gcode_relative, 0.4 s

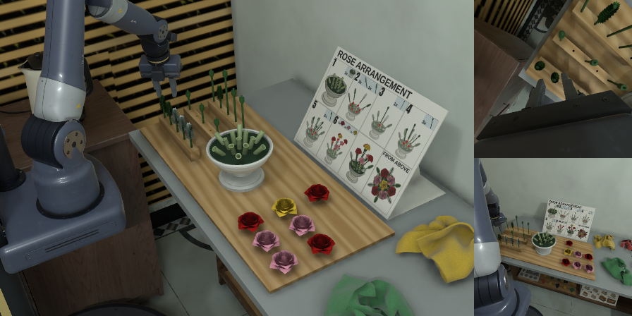R 432 263 976, 12 17 -98, 81 -58 1, 34. Base. Camera -77 -1223 1841, 35 73 -58, 88 -47 -6

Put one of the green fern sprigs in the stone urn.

G91 G1 X-1.2 Y-3.5 Z-15.0
